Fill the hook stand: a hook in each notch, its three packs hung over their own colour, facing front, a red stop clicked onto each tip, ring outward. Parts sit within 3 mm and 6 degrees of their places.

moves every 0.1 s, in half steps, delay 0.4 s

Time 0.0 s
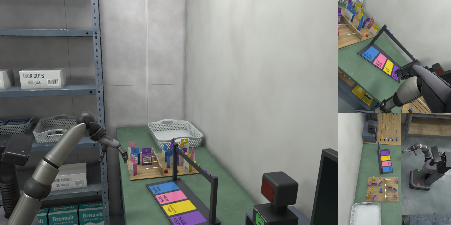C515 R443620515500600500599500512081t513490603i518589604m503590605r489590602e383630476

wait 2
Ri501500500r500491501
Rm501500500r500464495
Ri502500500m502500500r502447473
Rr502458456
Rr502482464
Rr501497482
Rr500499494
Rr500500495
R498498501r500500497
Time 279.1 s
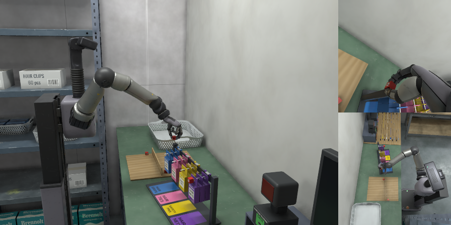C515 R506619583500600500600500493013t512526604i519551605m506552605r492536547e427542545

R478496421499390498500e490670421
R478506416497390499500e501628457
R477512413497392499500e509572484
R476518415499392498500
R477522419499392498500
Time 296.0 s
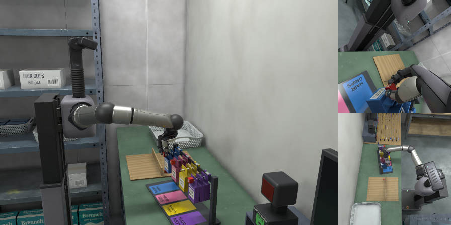C515 R494631560507600501444503583014t510524605i519548604m505553605r492536547e436573527

R509508643490568502500r500499505
R509548654490584502500i501501500
R507590644491592503500t500501500
R507620627491594503500
R506642600493594505500i500501500
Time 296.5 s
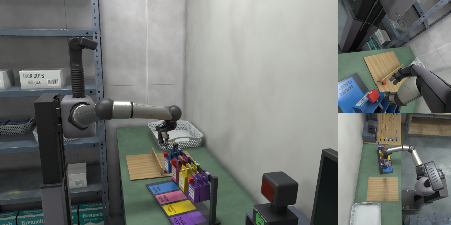C515 R495624574507600496461506592027t512519605i519557605m505558605r492534553e436568529

R506652575493586505500
R502642548497566503500
R501624527499542503500
R498594511500522500500
R498566505
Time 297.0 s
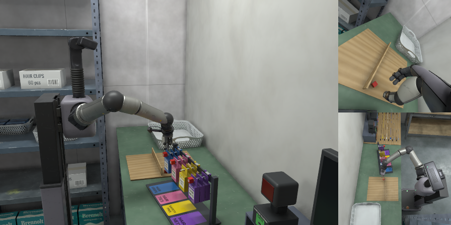C515 R496644596499599487517513598026t512520605i520558605m505559605r492534555e442563538

R497540503
R499524503
hold
R498506501
hold
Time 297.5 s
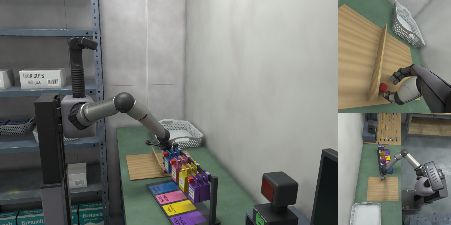C515 R497665600494599487540514591027t512520605i520559605m505559605r492534555e451567549

hold
hold
R498516501
R500530500500498500500
R500538500
R500532500
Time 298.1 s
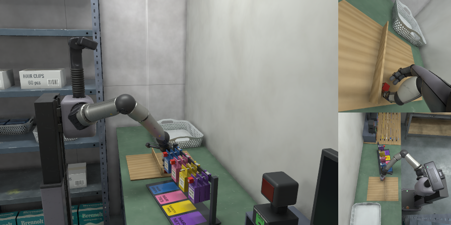C515 R497667601494599487540514591027t512520605i520559605m505559605r492534555e452569549

R498520501
hold
hold
hold
hold
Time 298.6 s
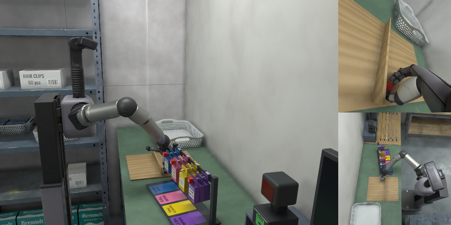C515 R497672600494599487539514591027t512520605i520559605m505559605r492534555e453573550

Rt500506500i500495500m500495500
R499498503
Rt500506500i500495500m500495500
Rt500505500i500495500m500495500
Rt500501500i500495500m501500500
Rt500505498i500498499m500498499
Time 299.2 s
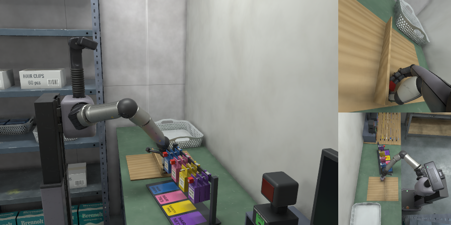C515 R497674600494599487539514591021t512523605i520556605m505556605r492534555e454574550

Rt501514495i499495498m500494497r500500499
Rt503522492i498492497m499490496r500500497
R498488501t503523491i498489496m499489495
R498472501
R494442494500498500500r500500498
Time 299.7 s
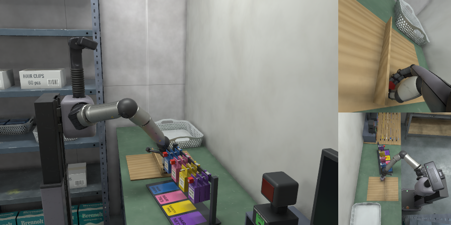C515 R497673600494599487539514591015t512526604i520552605m505553605r492534555e454573550

R483410483500492500500r500500498
R467394461500480500500r500500498e437452431
R444396433499462498500
R425416404499450498500t502521492r500500498
R414438384499440498500
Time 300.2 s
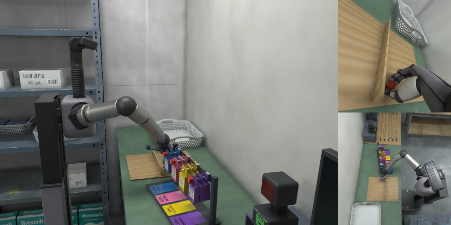C515 R496666599495599487538514591013t513528604i520552605m505553605r492534551e451569548

R418456372500438500500
R432464363500436500500r500501499
R461468361500436500500
R495468362500438500500
R521468375498444501500
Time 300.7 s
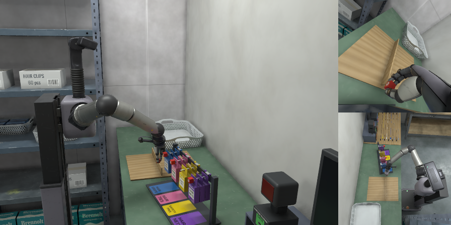C515 R483650581501599486508514599013t513527604i520552605m505553605r492534549e431567526

R535470392498456501500r500501499
R538474416498470501500
R531480440498482501500
R520486461
R510490475
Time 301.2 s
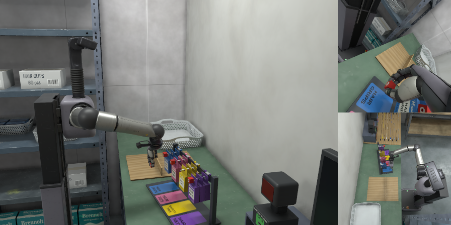C515 R482644554507599488469513594013t513527604i520552605m505553605r492535548e422576517

R503494486
R502496493
hold
R500498500
hold
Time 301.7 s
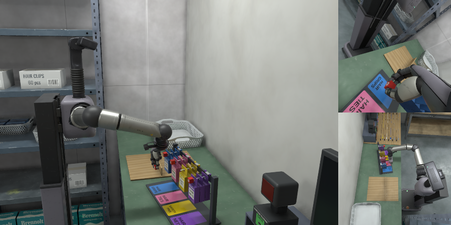C515 R486641545507599488462514591013t513527604i520552605m505553605r492536547e425574519

hold
B500495500
B500483500
B501468500
B502457500
B502454500
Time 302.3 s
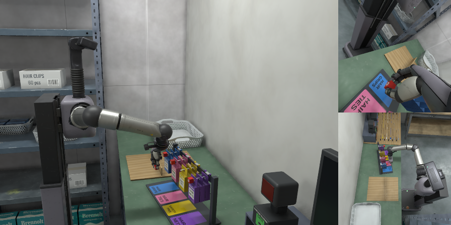C515 R486641545507599488462514591013t513527604i520552605m505553605r492536547e425574519

B501460500
B500475500
hold
hold
hold
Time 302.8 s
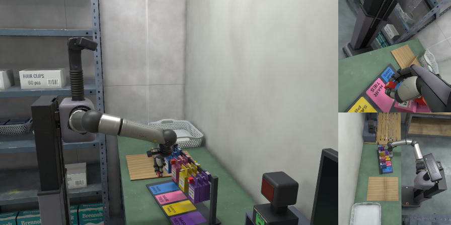C515 R491641526507599488462514591013t513527604i520552605m505553605r492536547e429574503

R499500498
hold
hold
hold
hold
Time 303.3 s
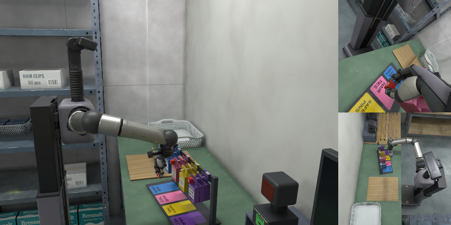C515 R492641523508599488462514591013t513527604i520552605m505553605r492536547e431574497

R513478495
R531460485
R560446472
R580446467
R578458474
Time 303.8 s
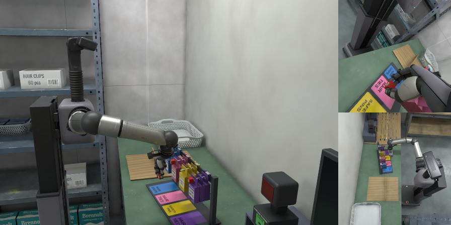C515 R492640523508599488462514591013t513527604i520552605m505553605r492536547e431574497

R562474488499500498500
R539488501
R521494505
hold
hold
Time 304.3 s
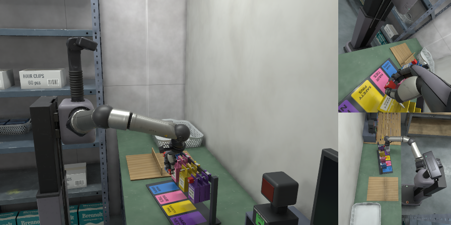C515 R504632517507599488462514592013t513527604i520552605m505553605r492536547e440570504

R501498502
hold
R499498503
hold
hold
R501498502505502502500
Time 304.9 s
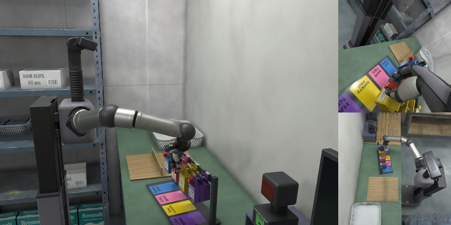C515 R508631517508599488462514591013t513527604i520552605m505553605r492536547e445571509

R506500500513506508500t502520492i498488495
R510500498515508512500
R513500502512506509500
R515498505
R513498508
R512498509
R512498509
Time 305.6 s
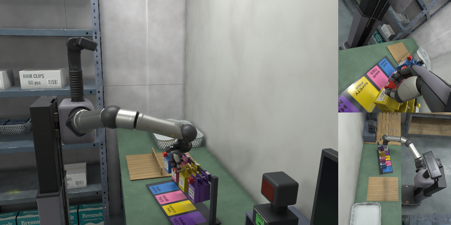C515 R509631517503600493465507593013t512527604i520552605m505553605r492536547e448573511

R511498507
R511498507
R509498507
R506498506
hold
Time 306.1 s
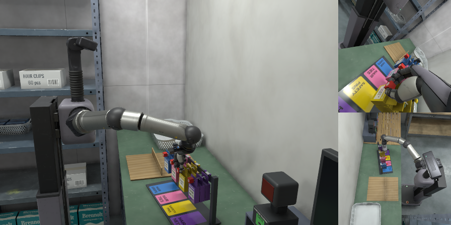C515 R512631518502600495465505594013t512527604i520552605m505553605r492536547e451575514

R501498502
R496498501
R494498500
hold
R494498500
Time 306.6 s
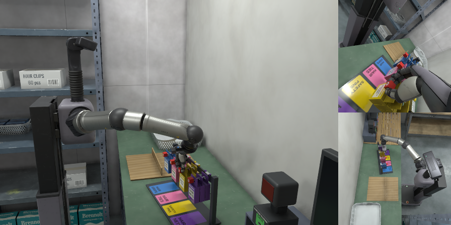C515 R513631519502600495465505594013t513527604i520552605m505553605r492536547e453576516

hold
hold
hold
R496496499t502516495i498491498m500492497
R494494500t501505499i499497499m500497499
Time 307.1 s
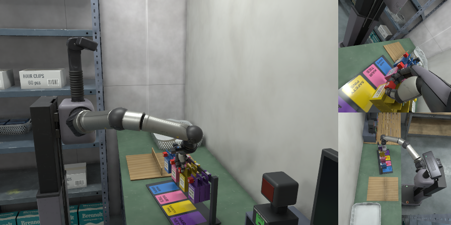C515 R513631519502600495465505594013t512527604i520552605m505553605r492536547e452575515

R491488499t500499500i500501500m500501500
R489480498t500498500i501502500m500502500
R483458495t501497500i501503500m500503500
R478432493t501496500i500504500m500504500
R456408484t501488500i500512500m500511500r500499504
R434392477t500485500i500514500m500514500r500498505
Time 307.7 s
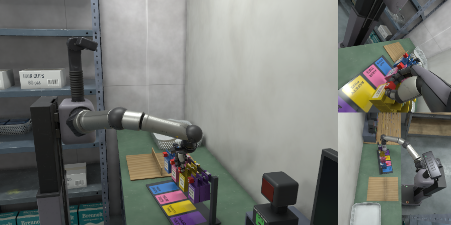C515 R513630519502600495465505594016t511525604i520553605m505554605r492536547e451575514

R421396471t500488500i500511500r500498505
R424408472r500499505
R441432479
R459454487i500501500
R474472492
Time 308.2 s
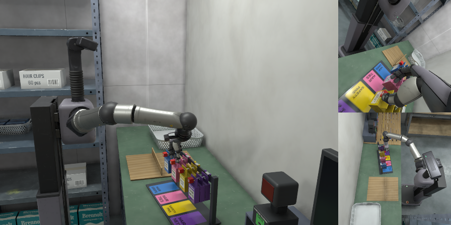C515 R505615515503600495465506594043t512512605i520567605m505567605r492534551e444568510

R483484495
hold
R494494500
hold
hold
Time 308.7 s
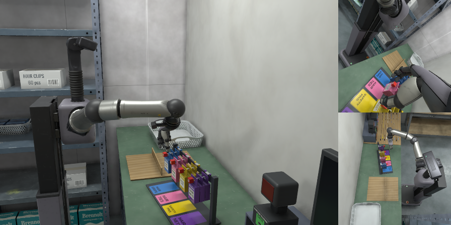C515 R495604511503600495465506594050t512508605i520570605m505571605r492533555e433564502

hold
hold
hold
hold
hold
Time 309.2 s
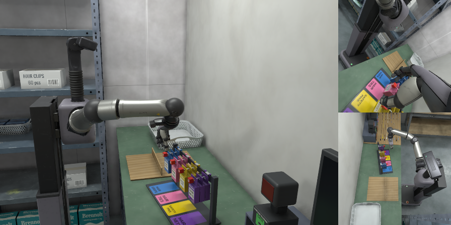C515 R495603511502600495465505594050t512508605i520570605m505571605r492533555e432564502

hold
hold
hold
hold
hold
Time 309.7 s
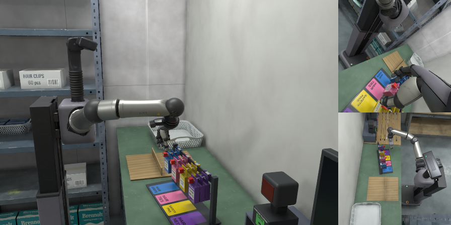C515 R495603511502600495465505594050t512508605i520570605m505571605r492533555e432564502

done
